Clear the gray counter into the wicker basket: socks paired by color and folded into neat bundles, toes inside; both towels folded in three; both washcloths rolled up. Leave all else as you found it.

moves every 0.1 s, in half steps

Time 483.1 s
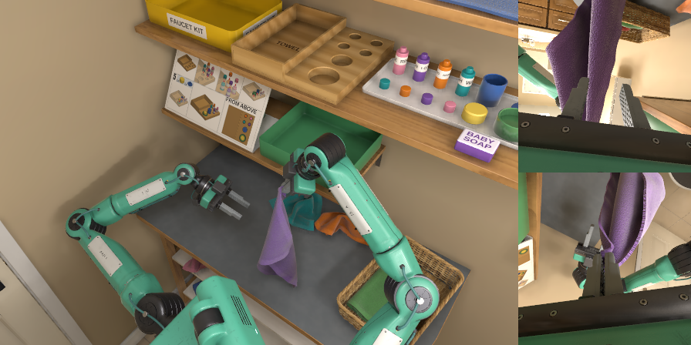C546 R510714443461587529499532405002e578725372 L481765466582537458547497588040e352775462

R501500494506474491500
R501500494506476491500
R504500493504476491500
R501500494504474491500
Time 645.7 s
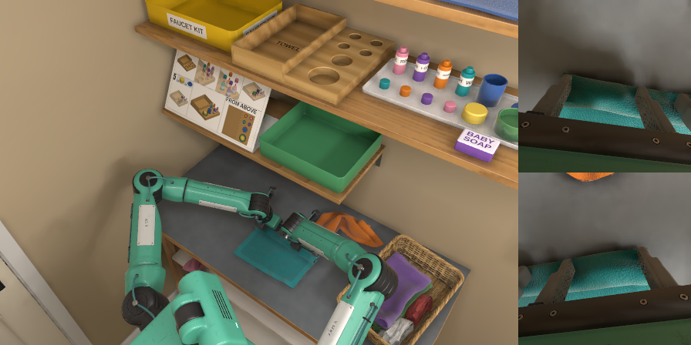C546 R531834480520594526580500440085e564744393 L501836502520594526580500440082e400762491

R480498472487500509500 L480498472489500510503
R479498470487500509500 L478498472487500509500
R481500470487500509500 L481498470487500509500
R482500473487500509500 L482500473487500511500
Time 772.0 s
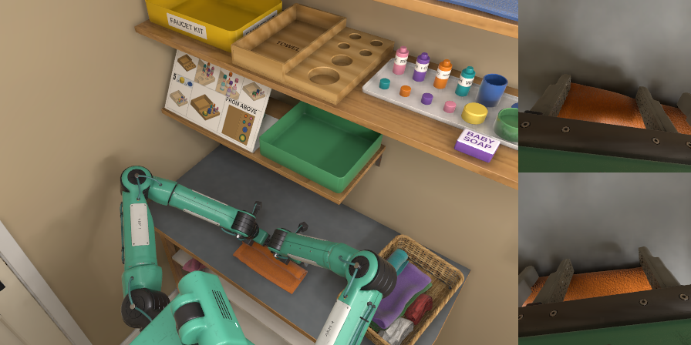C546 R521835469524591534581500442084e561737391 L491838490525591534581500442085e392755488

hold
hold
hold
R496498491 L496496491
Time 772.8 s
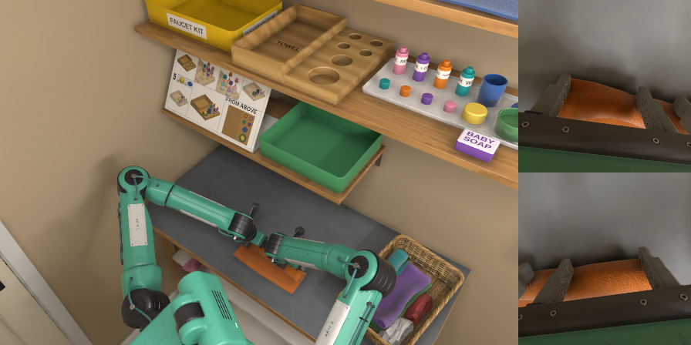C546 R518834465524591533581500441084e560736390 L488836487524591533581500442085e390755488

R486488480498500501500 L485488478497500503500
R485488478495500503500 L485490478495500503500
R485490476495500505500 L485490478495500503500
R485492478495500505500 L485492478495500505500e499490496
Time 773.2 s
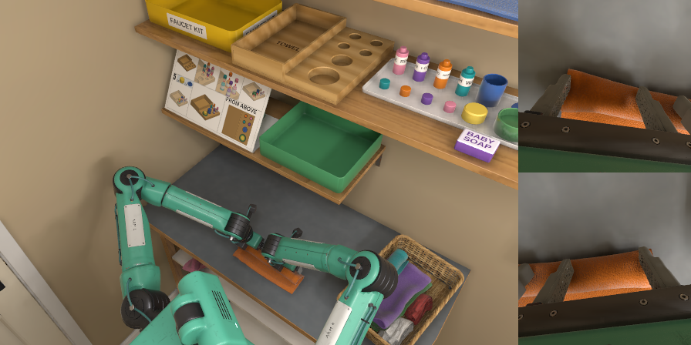C546 R515832461522593530581500442084e561734389 L485835483522593530581499442085e387754487

R483494477492500506500 L485492476492500506500
R484496475490500506500 L484494475490500508500
R484496475490500506500e504502499 L484498475490500508500
R484496475490500508500e504502499 L484498475490500506500
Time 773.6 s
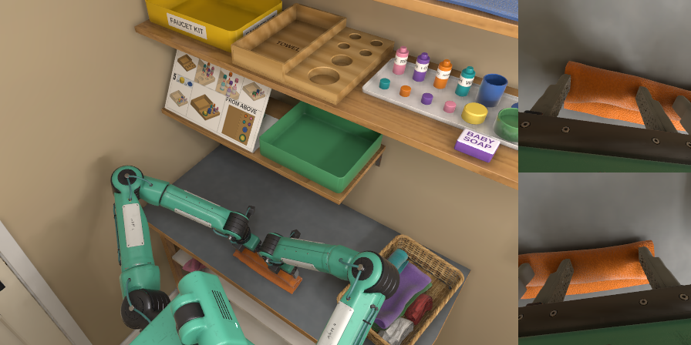C546 R512832456518595525581500442084e562734388 L482834478518595524581500442085e386752486

R484498475490500508500 L484498475490500506500
R487500478492500506500 L487498478492500506500
R490500483495500505500 L490500483494500507500
R494500490 L494500490
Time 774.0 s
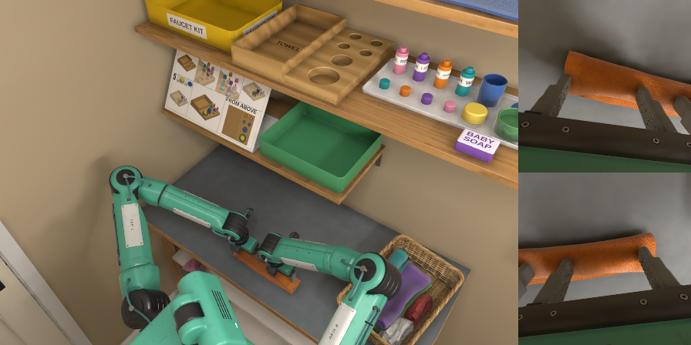C546 R509832452513597519581500442084e563735388 L479834474513597518581500442085e385752486

hold
hold
hold
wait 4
R494500490495500503500 L494498490498500501500
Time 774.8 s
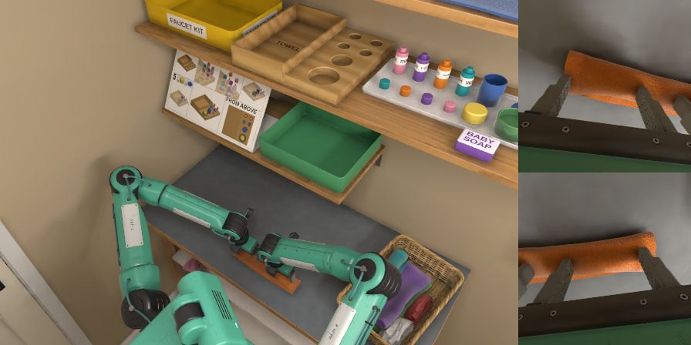C546 R508832452513598518581500442084e563735388 L478834474513597518581500442085e385752486

R490500483493500504500 L490500483493500504500
R488500483495500505500 L488500481492500506500
R488500481494500507500 L488500481493500504500
R488502481492500506500 L488500481493502504500
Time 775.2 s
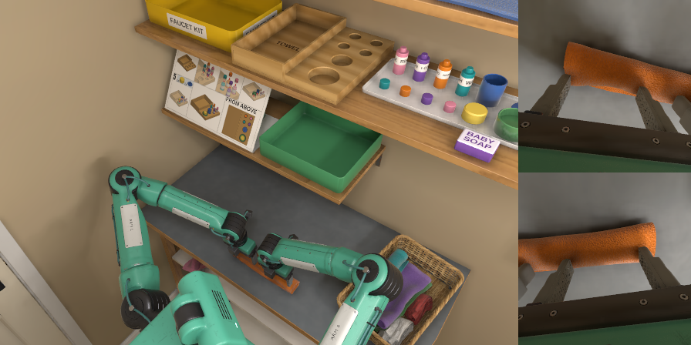C546 R506832448509599513581500442084e564736388 L476834470510599512581499442085e385753486

R490502483493500504500 L488502483492502506500
R493500488495500503500 L492500490
L497498495
hold
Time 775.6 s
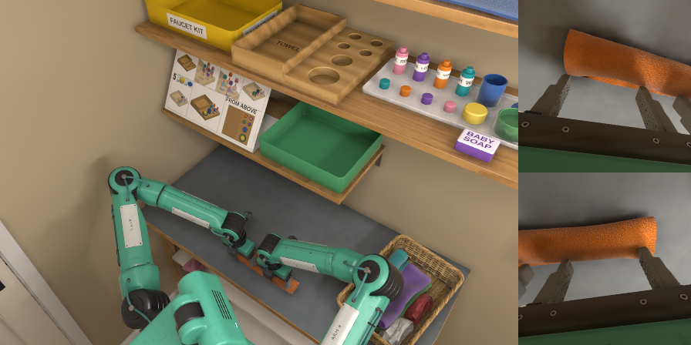C546 R504833447507599510581500442084e565737388 L474835468508599509581499441085e384753486

R500498498
L500498498500498500500
L495492503499494498500
L490484508495488497500e475500492
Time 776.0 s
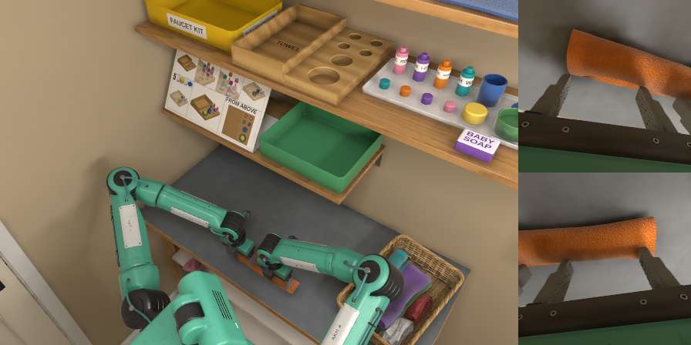C546 R505833447507599510581500442084e565737388 L474834469508599508583498444085e383753485

L487478511493482494500e468502490
L488476514491478494500e465510491
L491482512491474494500e471510493
L496490509491470496500e483506496
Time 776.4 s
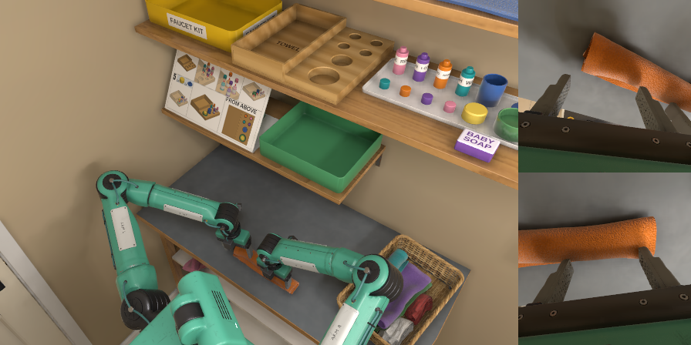C546 R504833447507599510581500442084e565738388 L471830472511599504590491458085e375754483

L499494506492470498500e492502498
L499496504492468498500
L499496504494468499500
L499494504494468500500
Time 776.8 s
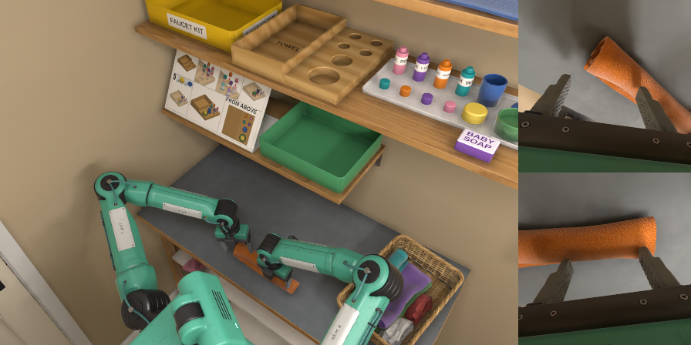C546 R504833447507599510581500442084e565738388 L471829474512599501598488484085e374755483

L501496502492468500500
L501496502492468498500
L501496502494470499500e498498500
L501496502494470500500
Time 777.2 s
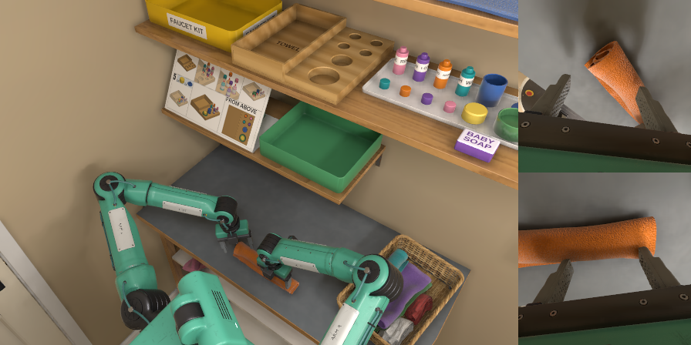C546 R504833447507599510581500442084e565738388 L471829475513599498599487509085e373755482

L502498500492468500500
L502498500492468498500
L502498500492468498500
L502498500494468500500e502496500
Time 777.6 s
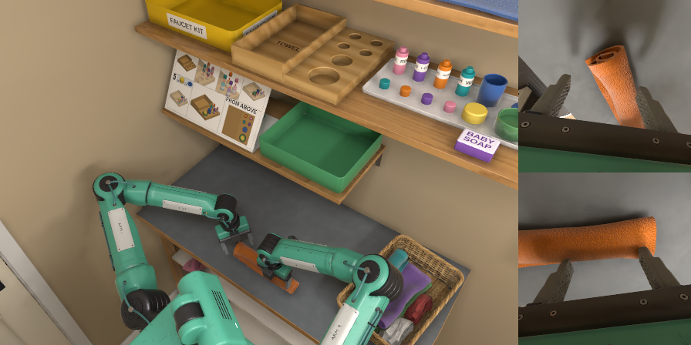C546 R504833447507599510581500442084e565738388 L472829476514599496593488534085e372756482

L502498500493470502500
L502500499493470502500
L502504499493468502500
L502508499493468502500
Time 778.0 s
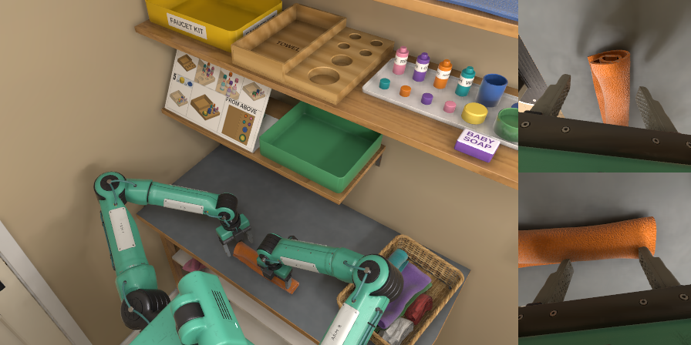C546 R504833447507599510581500442084e565738388 L472830476514599494584491553085e373755483

L505510497493468504500
L505510497493470504497e510516509
L505510497493472502500
L503510497494474500500
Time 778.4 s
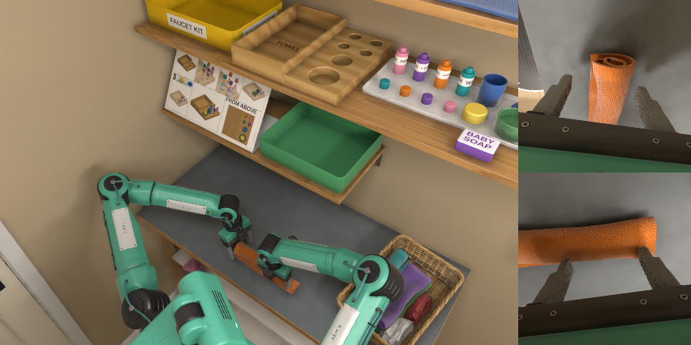C546 R504833447507599510581500442084e565738388 L473833476513599491568498573082e375758484

L503508497496480501500
L503506497498484501500
L503504497498490501500
L500500498
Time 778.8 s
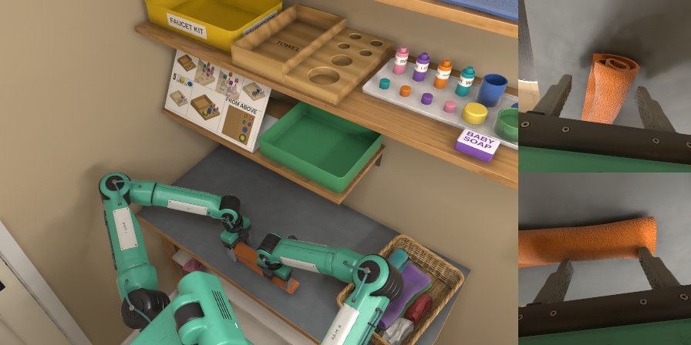C546 R504833447507599510581500442084e565738388 L474834476513599490560500580082e376758484

hold
hold
L500508498500500500495
L502520500500500500491
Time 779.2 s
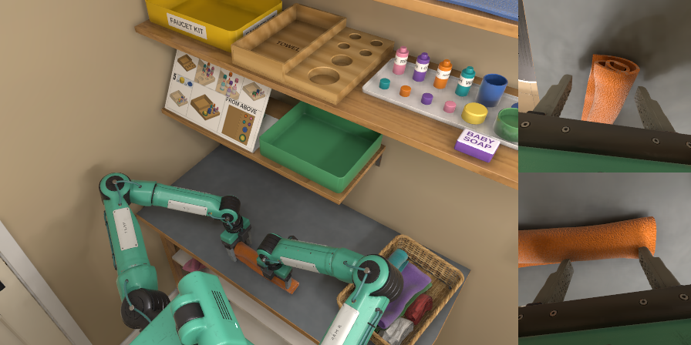C546 R504833447507599510581500442084e565738388 L473835476513599490560500580081e376758484

L504526501
L504522501
L502512500
hold
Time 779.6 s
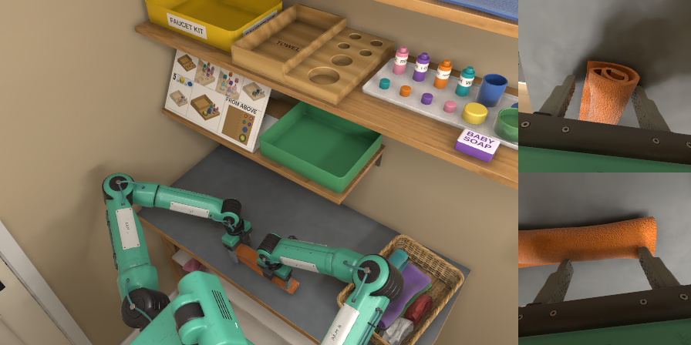C546 R504833447507599510581500442084e565738388 L474840477513599490560500580073e377760485

hold
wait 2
L501498496502500500485
hold
hold
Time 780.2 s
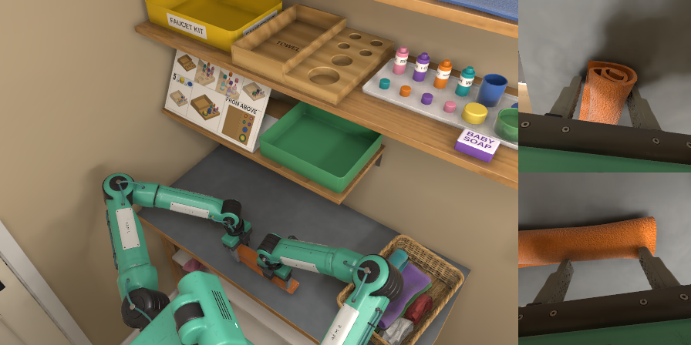C546 R504833447507599510581500442084e565738388 L474840477513599491560500580057e377760485

hold
L499498498500500500488
hold
L498498493500500500490
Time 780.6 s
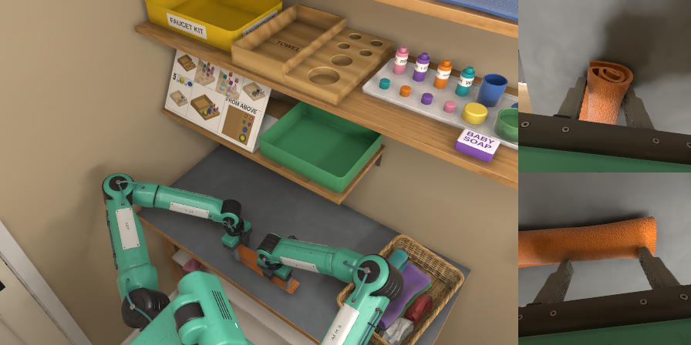C546 R504833447507599510581500442084e565738388 L474840477513599490560500580046e377760485

L496498491
L494498490500500500490
L494496492
L496498493500500500493
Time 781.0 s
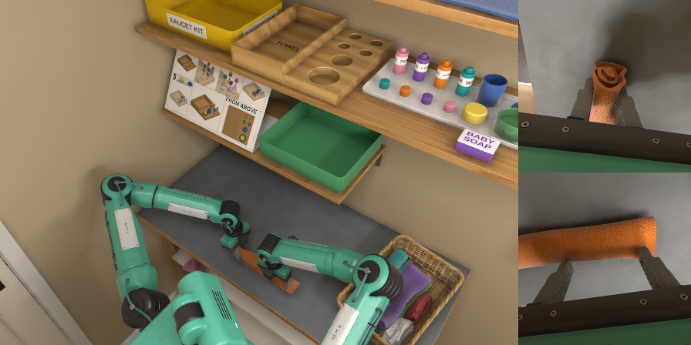C546 R504833447507599510581500442084e565738388 L473840475513599490560500580027e376760485

L498498493
hold
L499498496
hold
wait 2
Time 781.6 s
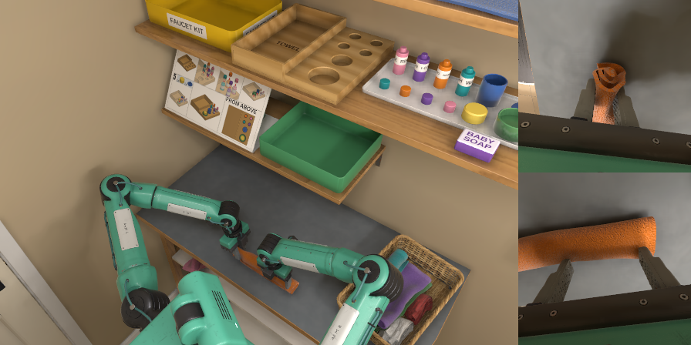C546 R504833447507599510581500442084e565738388 L472839475513599490560500580022e375761485

R506494493501506502500
R509488490503514505500
R513482489504520509500
R514482487504524509500
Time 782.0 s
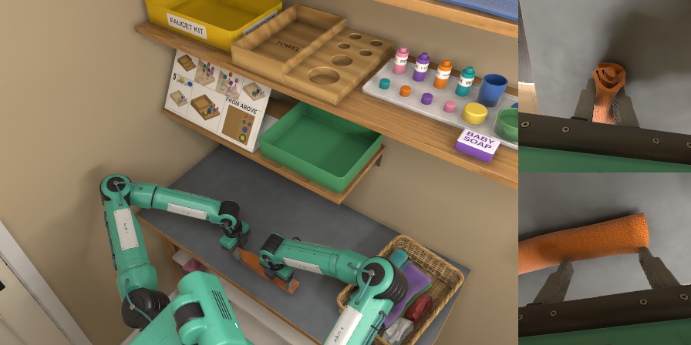C546 R506831445504599511575504435084e568737385 L472839475513599490560500580022e375761485

R514484487502526509500e518490478
R513488489502530509500e513490481
R510492492502532509500e512494484
R510494494500532508500e509498490
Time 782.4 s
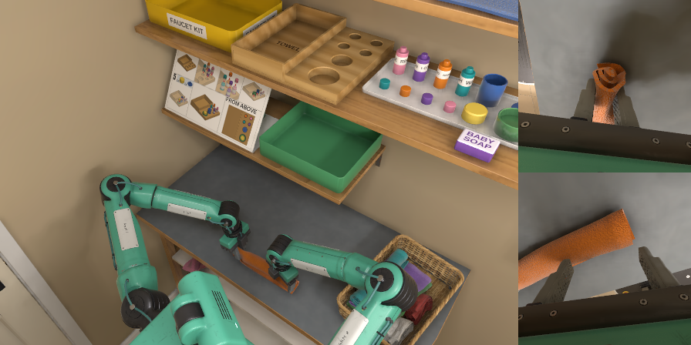C546 R509828444500599512559510420084e571734380 L472839475513599490560500580022e375760485

R510494494498534508500
R509496496498534508500
R509496496500532508500
R511496499500532506500
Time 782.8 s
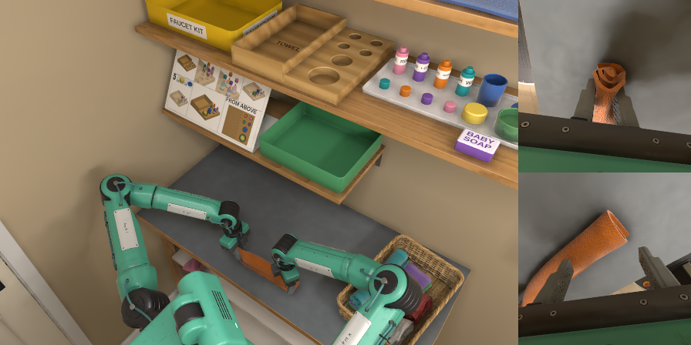C546 R511828443497599511539511408084e573733378 L472839475513599490560500580022e375760485

R511496499499532506500
R508496500498532508500
R506498501498534508500e501494496
R506498501500534508500
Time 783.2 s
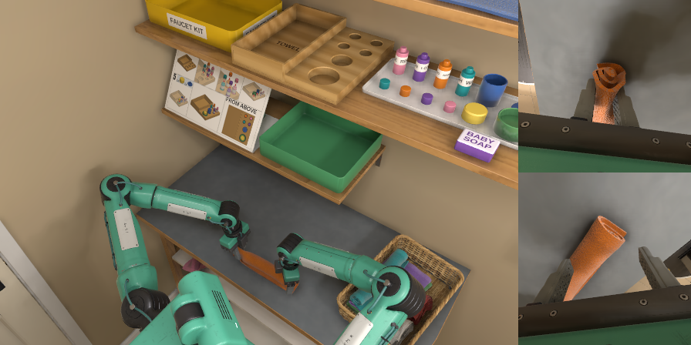C546 R513827444494599511511512401084e574732376 L472839475513599490560500580022e375760485

R506498501500532506500
R504498501499532506500
R504498501496532507500
R502502500496532507497
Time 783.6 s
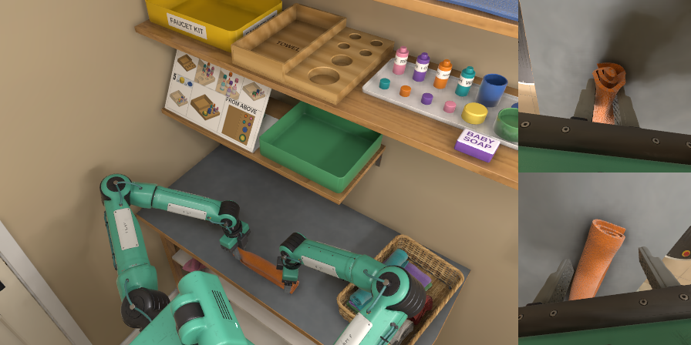C546 R514827444492599512488511401084e574731376 L472839475513599490560500580022e375760485

R502506500497534505497
R502508500495534505500e490498506
R500508502494532507500e492500508
R500510502496532507500e494502509
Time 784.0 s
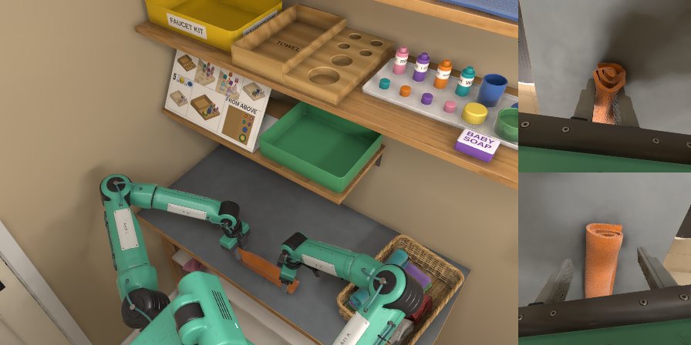C546 R514829445490599510460505408081e572731377 L472839475513599490560500580022e375761485

R500512500497528505500
R500512502497524505500
R500510502497522503500
R500508500497518503500
